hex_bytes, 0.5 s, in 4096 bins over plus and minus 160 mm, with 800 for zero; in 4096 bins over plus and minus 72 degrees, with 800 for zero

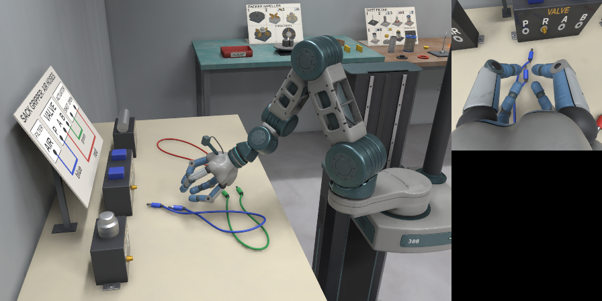R -107 671 1087, -80 60 1, 43 57 70, 34, tips 0 -27 158, 27 0 157, 0 27 158, -27 0 158. Base. Camera 747, 0 45 89, 100 0 0

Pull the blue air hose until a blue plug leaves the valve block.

8287F3998807802803C96800800800800800800800800800800800800800800800
